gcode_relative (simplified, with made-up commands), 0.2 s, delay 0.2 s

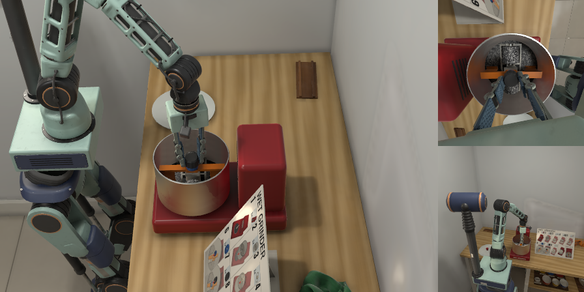R 379 -157 195, 0 0 -100, -97 -25 0, 36. Base. Camera 476 -1382 1453, -1 71 -71, 100 -1 -3

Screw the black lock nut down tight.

G91 G1 X0.0 Y0.0 Z0.0 A0.0 B0.0 C-24.2 S0.4
